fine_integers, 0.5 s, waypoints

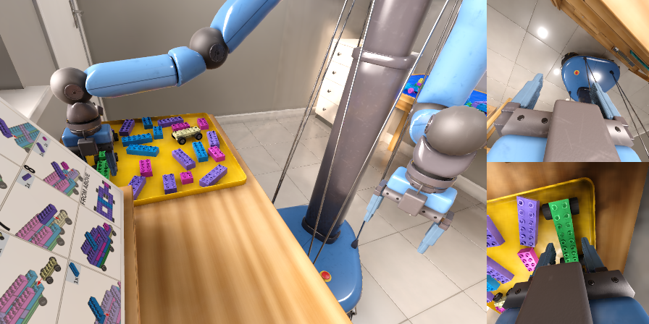R 646 -348 55, 0 0 -100, 91 -41 0, 52. L 296 262 94, 0 0 -100, 0 -100 0, 94. Base. Camera 773 262 472, -61 -55 -57, -70 71 7
64602,-34829,5522,26370,17049,-10,5226,29599,26157,9428,-31397,-18,-25,9400,0,0,0

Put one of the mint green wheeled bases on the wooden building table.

64513,-34842,3598,26376,17028,9,5226,29579,26149,9430,-31396,-17,-31,9400,9,13,2
